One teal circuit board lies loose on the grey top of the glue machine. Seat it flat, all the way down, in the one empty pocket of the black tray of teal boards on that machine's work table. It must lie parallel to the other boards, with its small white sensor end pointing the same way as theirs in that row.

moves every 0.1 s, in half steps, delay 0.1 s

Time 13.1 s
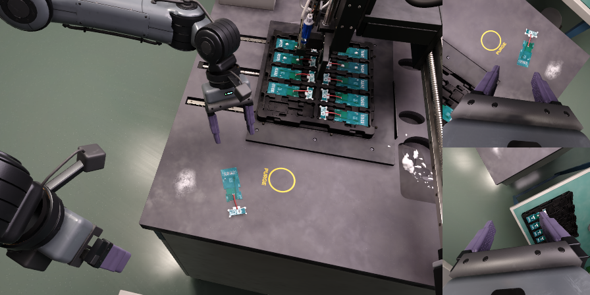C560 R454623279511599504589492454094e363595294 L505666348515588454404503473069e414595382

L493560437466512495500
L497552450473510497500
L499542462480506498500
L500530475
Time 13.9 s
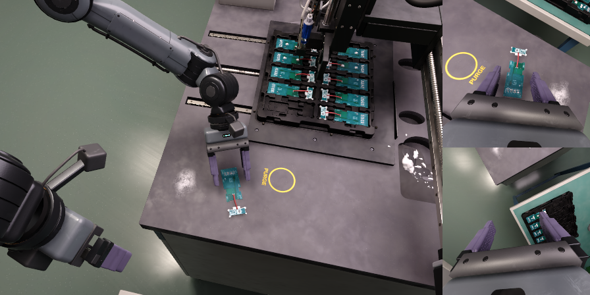C560 R454623279511599504589492454094e363595294 L504684330512571431402500482064e431593384

hold
hold
hold
L499510492500500500491
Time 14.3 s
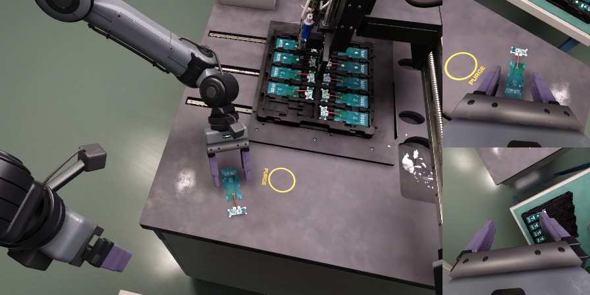C560 R454623279511599504589492454094e363595294 L504684330513571431402500482064e431593384

L499518485
L500516489
L503512497
L500508500
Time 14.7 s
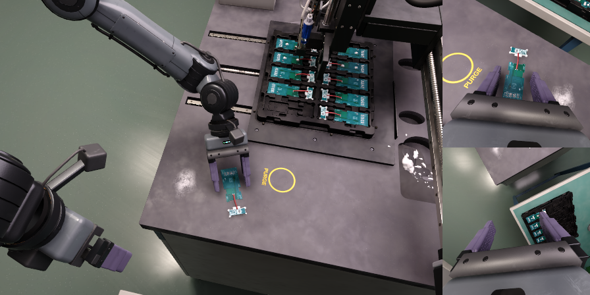C560 R454623279511599504589492454094e363595294 L504687328512571431402500482057e434592384

L500506500500500500493
hold
L497506499500500500491
hold
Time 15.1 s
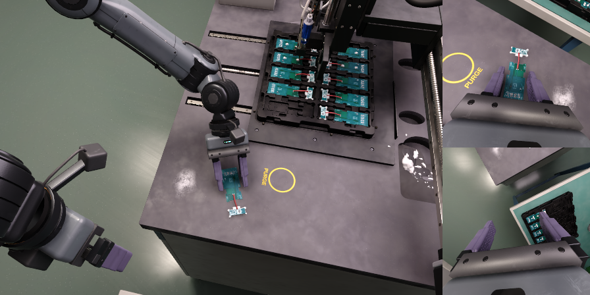C560 R454623279511599504589492454094e363595294 L504687328512570430402500482043e435592384

L497506499502500499491
hold
hold
L497502499
L497496499
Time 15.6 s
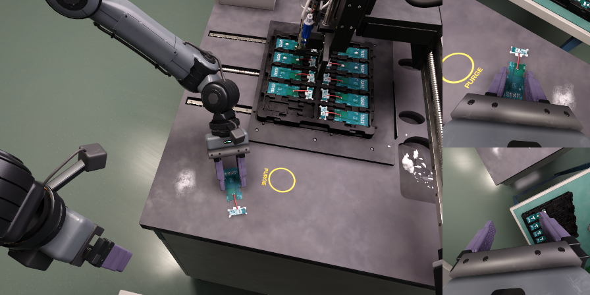C560 R454623279511599504589492454094e363595294 L504687328512571430402500483040e435592384

L497482499
L499466498
L500456500
L500452500
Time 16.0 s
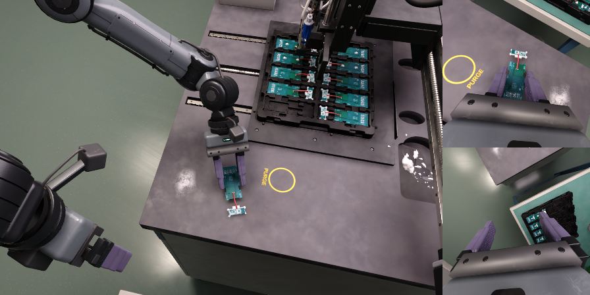C560 R454623279511599504589492454094e363595294 L504684328513571431402500482040e430593383

L500458500
L500472500
L500486500
L500494500
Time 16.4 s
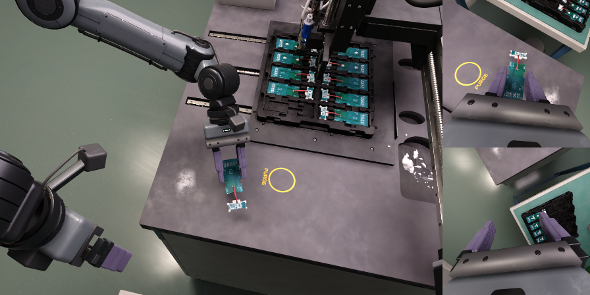C560 R454623279511599504589492454094e363595294 L504675328513571431402501482040e424594380

hold
L500500500
hold
L506500511500494500500
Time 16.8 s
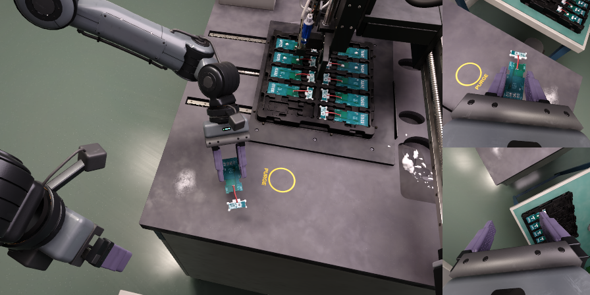C560 R454623279511599504589492454094e363595294 L504674328513571431402500483040e424594380

L514496529500486500500
L527494552500476500500
L541490573500466500500
L549488585500462500500
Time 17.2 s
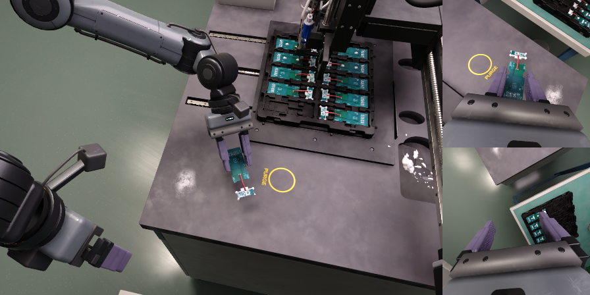C560 R454623279511599504589492454094e363595294 L509673337522571433405500469040e422594380

L552488588500460500500
L554488587500460500500
L553490585500458500500
L555490584500456500500e497500503
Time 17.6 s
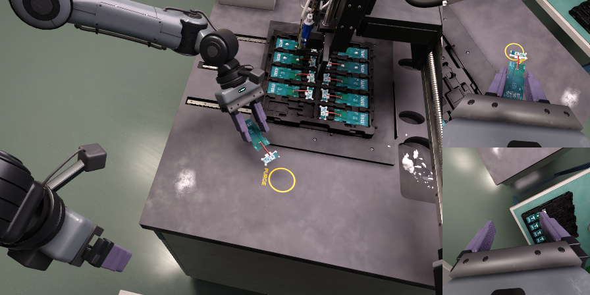C560 R454623279511599504589492454094e363595294 L520670356541571443419500442040e420595381

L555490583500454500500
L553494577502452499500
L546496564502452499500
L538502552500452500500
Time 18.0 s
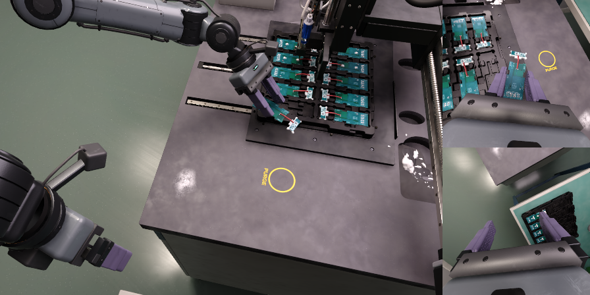C560 R454623279511599504589492454094e363595294 L532669374559571461445500417040e420594380

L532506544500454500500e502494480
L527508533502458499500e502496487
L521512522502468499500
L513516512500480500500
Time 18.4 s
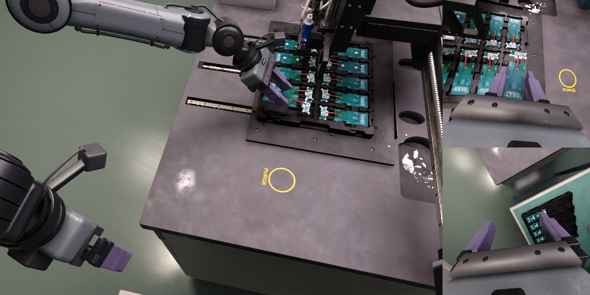C560 R454623279511599504589492454094e363595294 L539670383568571482475500403040e421593377

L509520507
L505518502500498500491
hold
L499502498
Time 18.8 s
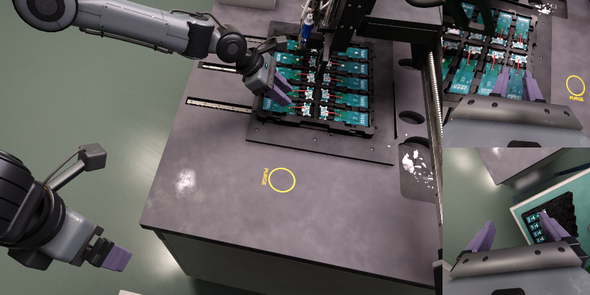C560 R454623279511599504589492454094e363595294 L540674385569571486481500402032e424593377

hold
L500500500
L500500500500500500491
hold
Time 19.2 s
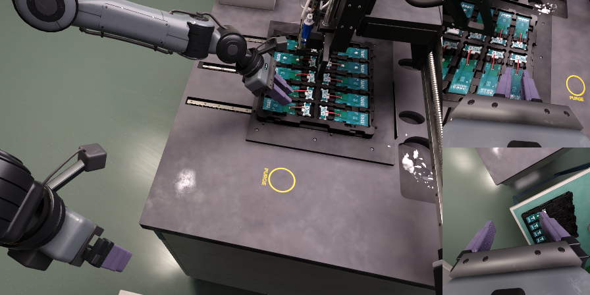C560 R454623279511599504589492454094e363595294 L540674385569571486481500402016e424593377

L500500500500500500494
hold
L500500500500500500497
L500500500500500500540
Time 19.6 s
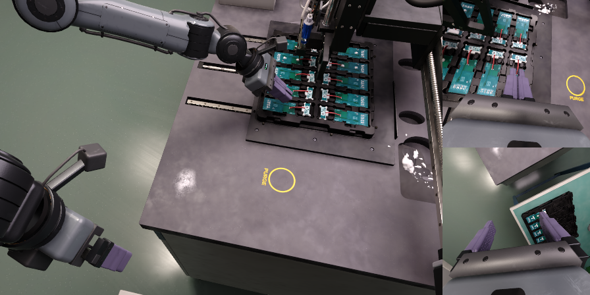C560 R454623279511599504589492454094e363595294 L540674385569571486481500402000e424593377

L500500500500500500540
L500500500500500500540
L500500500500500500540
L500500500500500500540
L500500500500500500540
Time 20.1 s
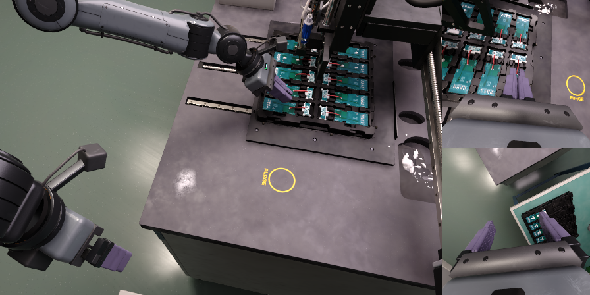C560 R454623279511599504589492454094e363595294 L540674385569571486481500402013e424593377

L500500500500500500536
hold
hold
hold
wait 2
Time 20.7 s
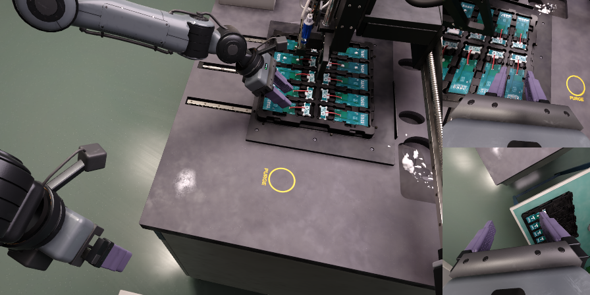C560 R454623279511599504589492454094e363595294 L540674385569571486481500402040e424593377

hold
hold
hold
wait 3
L497506499499500503490
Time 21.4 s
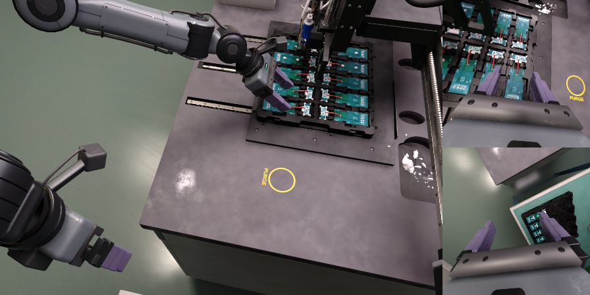C560 R454623279511599504589492454094e363595294 L540674385569571486481500402063e424593377

L495512498497500503485
L495518498498500505500
L495520498496502506500
L497516499
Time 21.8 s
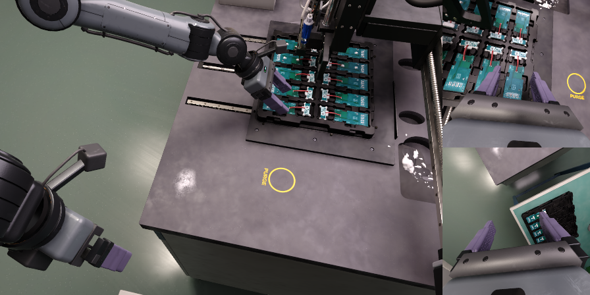C560 R454623279511599504589492454094e363595294 L539677384567573485481497402061e425593377

L498514501
L499514498
L502510499
L502504499
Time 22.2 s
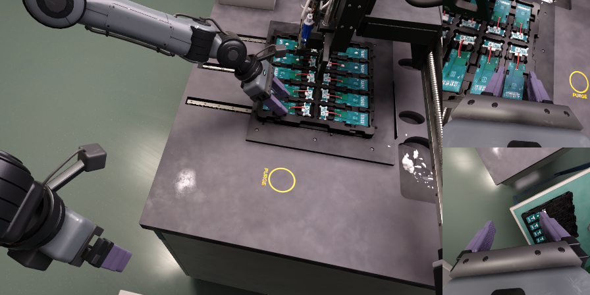C560 R454623279511599504589492454094e363595294 L539680384567573484480496402048e427593379

L500502500
L500502500501500502460
L500500500501500502460
L500500500500500500460
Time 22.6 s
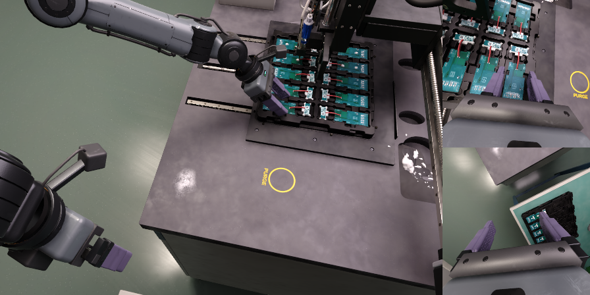C560 R454623279511599504589492454094e363595294 L539680384566573484480496402049e427593379

hold
hold
L500500500502498499460
hold
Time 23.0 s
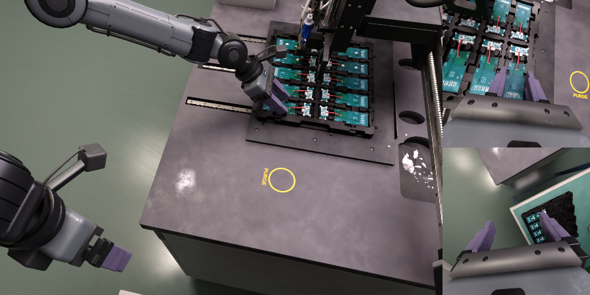C560 R454623279511599504589492454094e363595294 L539680384566573484480496402040e427593379

L500496500500500500500
L501490502
L501482502501500497500
L502478499503500497500
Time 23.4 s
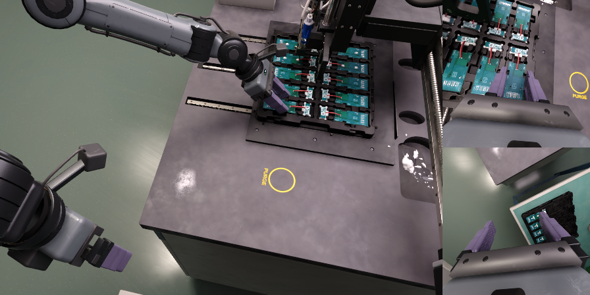C560 R454623279511599504589492454094e363595294 L539679384567573484481497402040e427593378

L504480501503502497500
L507482502504502494500
L505490502
L503496501
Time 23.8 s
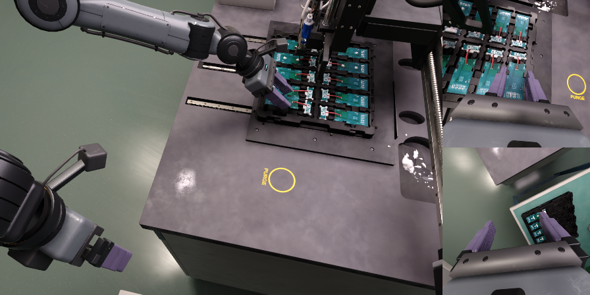C560 R454623279511599504589492454094e363595294 L540674384569571486480500402040e424593377

hold
hold
hold
L500508500
L501514502
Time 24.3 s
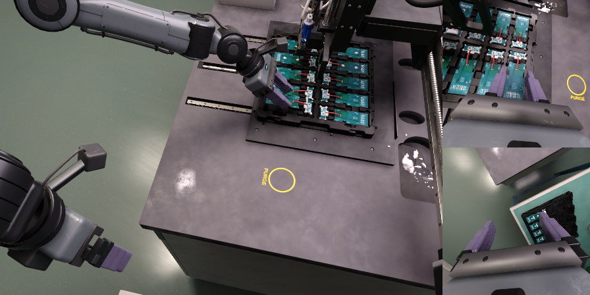C560 R454623279511599504589492454094e363595294 L541674385569571486480500402040e424593377

L501514502
L503514501499502498500
L502514499
L500514500500500500500
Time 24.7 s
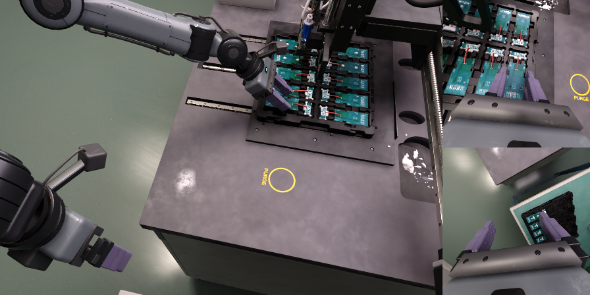C560 R454623279511599504589492454094e363595294 L541677385569571486480500402040e426593378

L500512500
L500512500
L500510500
L500508500
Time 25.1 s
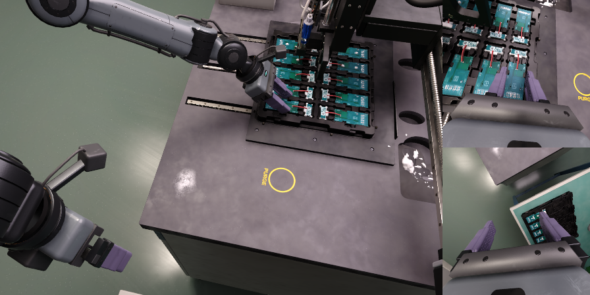C560 R454623279511599504589492454094e363595294 L541680385569571486480500402040e428593380

L500506500
L497506499
hold
L500502500
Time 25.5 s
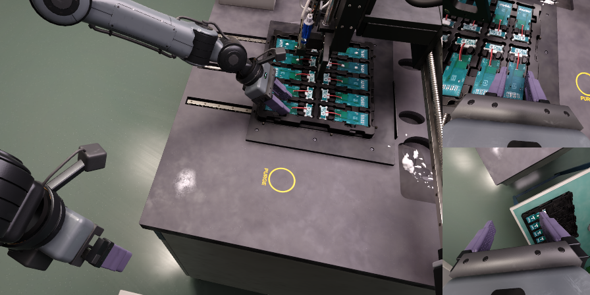C560 R454623279511599504589492454094e363595294 L541682385570570486480500402040e429593380

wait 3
L500500500500500500510
L500500500500500500504
hold
L500496500
L500490500
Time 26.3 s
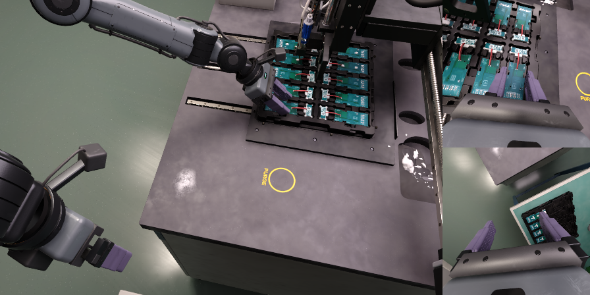C560 R454623279511599504589492454094e363595294 L541682385570570485480500402040e429593381

L500480500
L498474501500500500510
L496464499
L494460500e471502489
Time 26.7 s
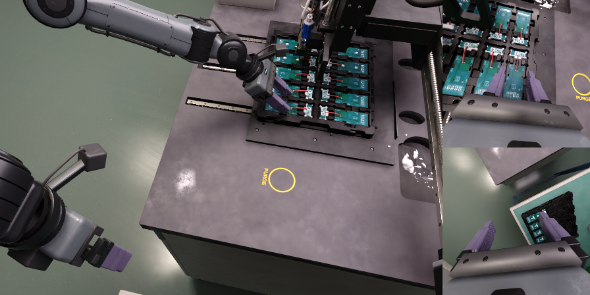C560 R454623279511599504589492454094e363595294 L541678385569570485479500402044e426593378

L496474501e477506506
L499492503e488508519
L500498500500500500535e492508524
L482480504e468506511
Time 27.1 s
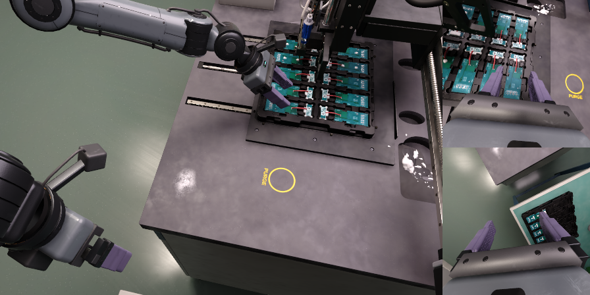C560 R454623279511599504589492454094e363595294 L540672385569570485480500402054e422594379

L461452510e437508507
L462458507e442510521
L484482503e471508532
Le491506535
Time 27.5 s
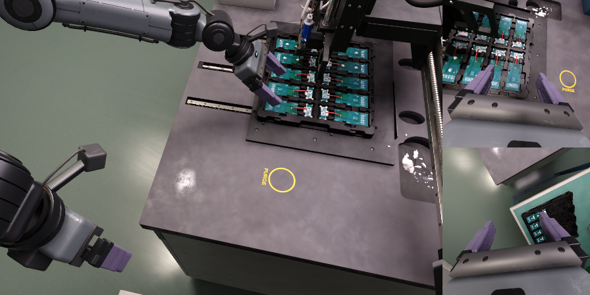C560 R454623279511599504589492454094e363595294 L534665386569571486480500402089e412596382

L492494501500500500505
L470484506e465502508
L464480506
L476486504
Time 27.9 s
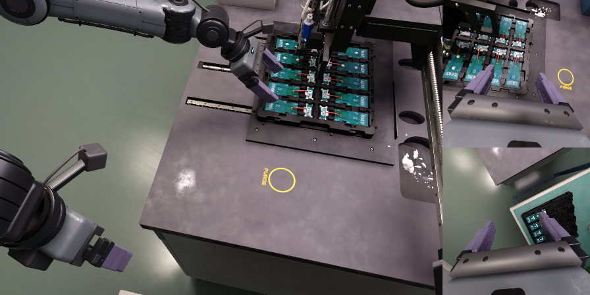C560 R454623279511599504589492454094e363595294 L531663387569571486480500402092e407596387

L492492501
L498498501
hold
hold
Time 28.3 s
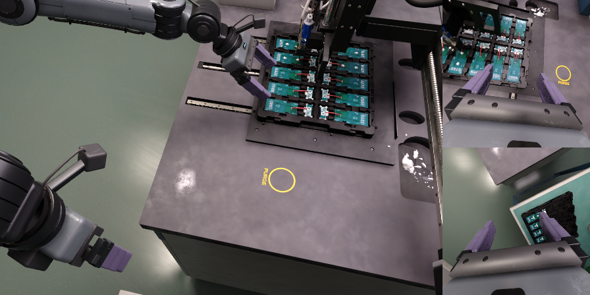C560 R454623279511599504589492454094e363595294 L527661388569571486480500402094e403596387

L500500500
hold
hold
hold
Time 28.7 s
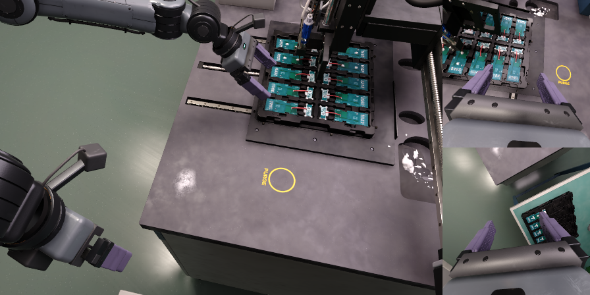C560 R454623279511599504589492454094e363595294 L527661388569571486480500402094e403596387

hold
hold
hold
hold
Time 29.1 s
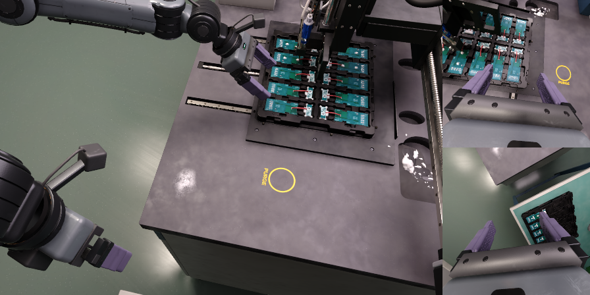C560 R454623279511599504589492454094e363595294 L527661388569571486480500402094e403596387

done
